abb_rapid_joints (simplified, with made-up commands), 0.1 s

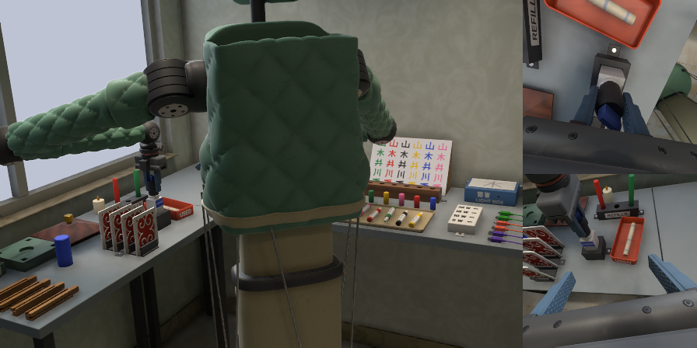R joints 56 37 -81 131 34 -55 -144, 569 102 231, 37 66 -65, 87 -49 0, 110. L joints 55 62 -74 123 67 -85 -162, 597 294 148, 0 0 -100, -67 -74 0, 34. Torso joints 874. Base. Camera -1462 374 771, 93 -22 -28, -24 -97 -5
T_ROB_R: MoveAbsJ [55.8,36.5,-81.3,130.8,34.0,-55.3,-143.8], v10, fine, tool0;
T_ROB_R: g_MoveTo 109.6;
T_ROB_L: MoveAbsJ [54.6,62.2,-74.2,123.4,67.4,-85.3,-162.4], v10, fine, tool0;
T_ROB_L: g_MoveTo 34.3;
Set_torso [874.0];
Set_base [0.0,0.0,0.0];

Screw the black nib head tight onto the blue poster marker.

T_ROB_L: MoveAbsJ [55.0,62.3,-74.6,123.3,67.7,-85.1,-169.2], v20, fine, tool0;
T_ROB_L: g_MoveTo 56.3;
